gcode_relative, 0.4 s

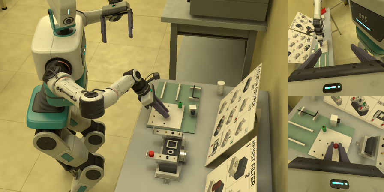R 511 -243 38, 57 0 -82, -1 -100 0, 20. L 303 60 261, 1 -78 -63, -92 25 -32, 128. Base. Camera 368 -1552 1269, 3 76 -65, 100 -5 -2

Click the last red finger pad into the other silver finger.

T1 G91 G1 X-11.8 Y-37.3 Z52.7 A0.1 B-0.1 C-3.3 S0.0
